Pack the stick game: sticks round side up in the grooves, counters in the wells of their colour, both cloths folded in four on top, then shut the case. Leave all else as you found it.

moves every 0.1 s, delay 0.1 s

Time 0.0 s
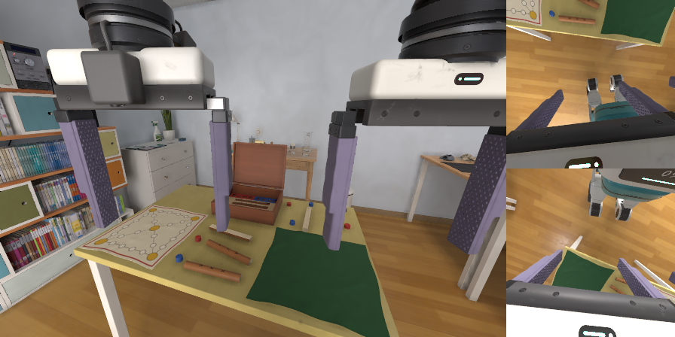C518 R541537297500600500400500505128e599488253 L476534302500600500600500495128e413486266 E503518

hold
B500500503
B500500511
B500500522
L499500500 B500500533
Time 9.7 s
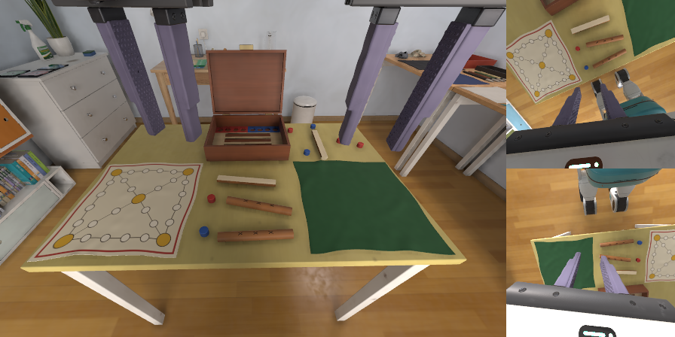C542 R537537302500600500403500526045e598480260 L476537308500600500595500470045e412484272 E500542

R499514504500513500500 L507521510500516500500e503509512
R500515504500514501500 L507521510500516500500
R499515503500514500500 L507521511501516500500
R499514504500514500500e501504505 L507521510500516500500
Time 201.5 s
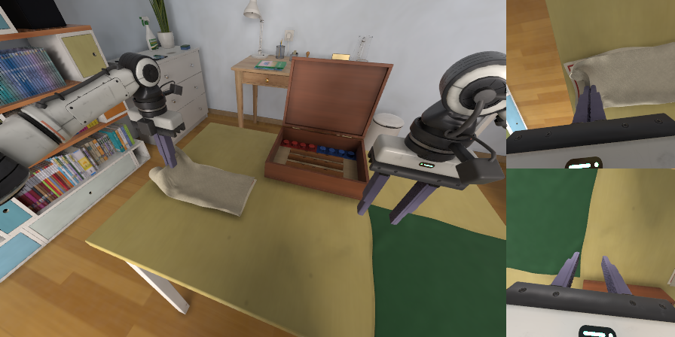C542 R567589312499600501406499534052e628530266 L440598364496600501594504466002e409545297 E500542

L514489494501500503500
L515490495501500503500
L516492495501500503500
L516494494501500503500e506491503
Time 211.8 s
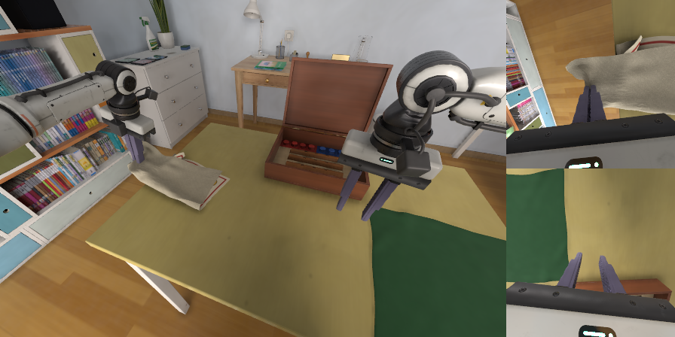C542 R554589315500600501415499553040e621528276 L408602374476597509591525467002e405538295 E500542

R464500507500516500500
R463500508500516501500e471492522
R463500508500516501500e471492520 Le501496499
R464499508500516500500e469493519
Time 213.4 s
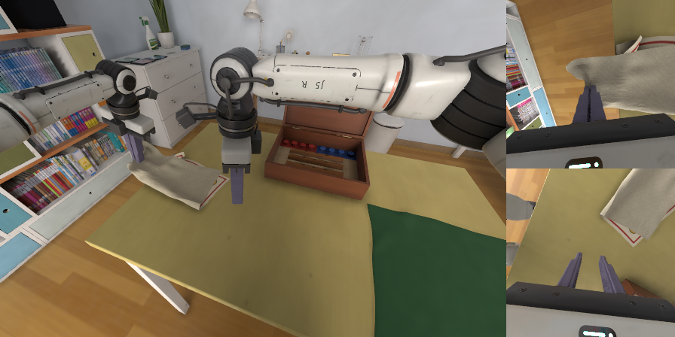C542 R489591329494600501502499600040e564523303 L408601374476597509591525467002e405537295 E500542

R466505509501516505500
R467505508501515504500
R466504508501515504500
R467505508501515505500
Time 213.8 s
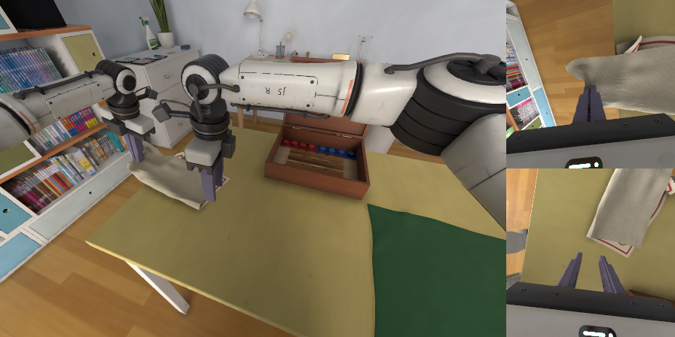C542 R476593332489599504523499597040e555525303 L408601374476597509591525467002e405537295 E500542

R469509508501514504500
R474514507501512503500
R482519505501507502500
R492520503
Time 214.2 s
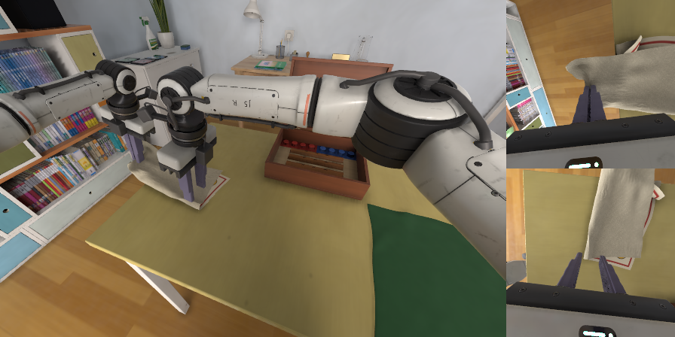C542 R463598335485599507541500591040e543528301 L408602374476597509591525467002e405537295 E500542

R496516501500500501500
R498510501
R499505501
hold
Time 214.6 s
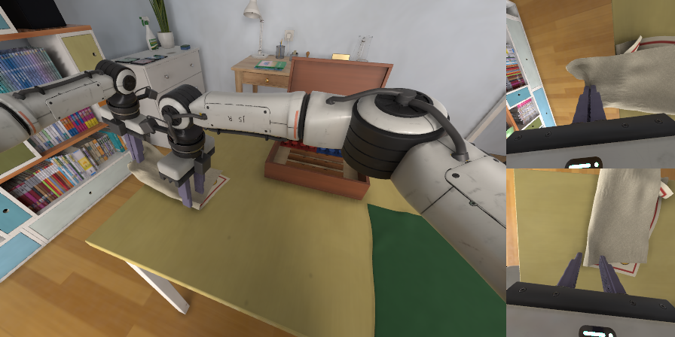C542 R462604336484599507542500591040e541532301 L408601374476597509591525467002e405537295 E500542

R501500500
hold
R500500500
R500501500
R500503500
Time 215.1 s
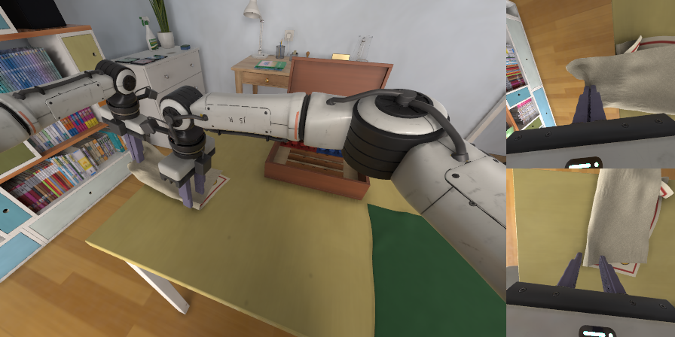C542 R462604336484599507542500591040e541532301 L408601374476597509591525467002e405537295 E500542

R500505500
R499506501
R499507501
R500507500500501500500
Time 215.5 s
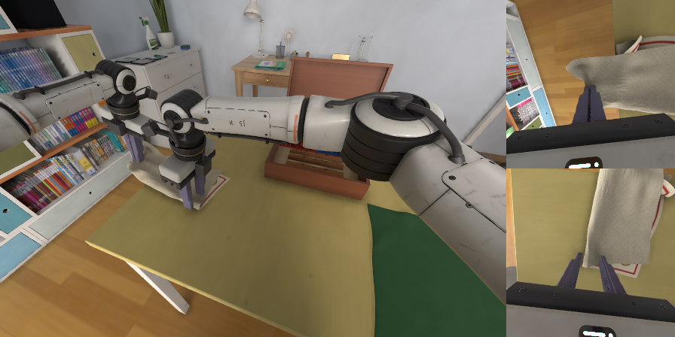C542 R462606336484599507542500591040e541534301 L408601374476597509591525467002e405537295 E500542

R500505500
R500504500
hold
hold
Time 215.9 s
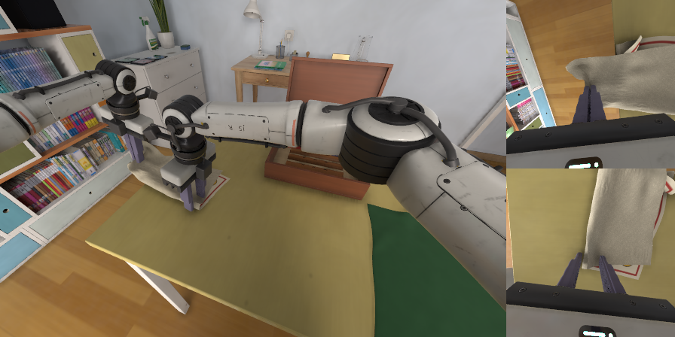C542 R462609336484599507543500590040e541535301 L408601374476597509591525467002e405537295 E500542

hold
R500500500500500500493
hold
hold
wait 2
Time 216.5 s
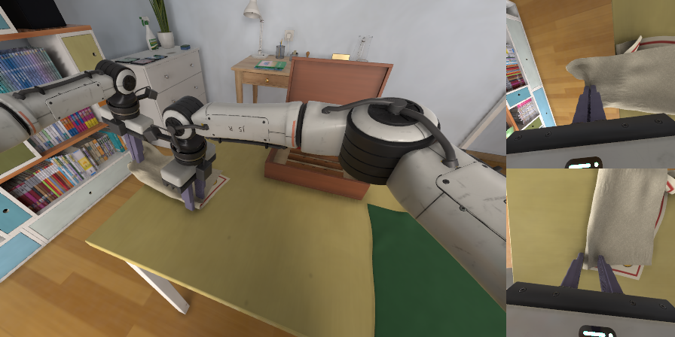C542 R462609336484599507543500590033e541535301 L408601374476597509591525467002e405537295 E500542

hold
R500500500500500500491
hold
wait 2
R500500500500500500494
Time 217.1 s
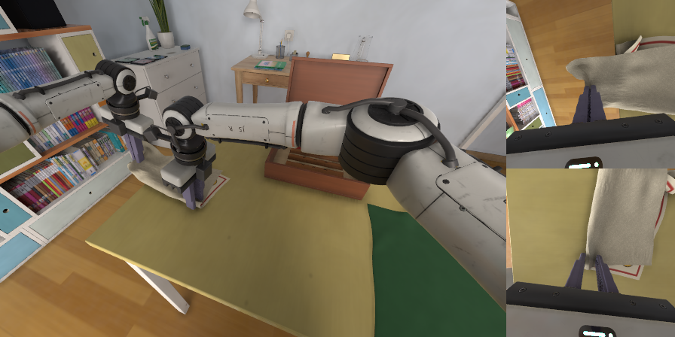C542 R462609336484599507543500590024e541535301 L408601374476597509591525467002e405537295 E500542

hold
hold
hold
R500500500500500500494
hold
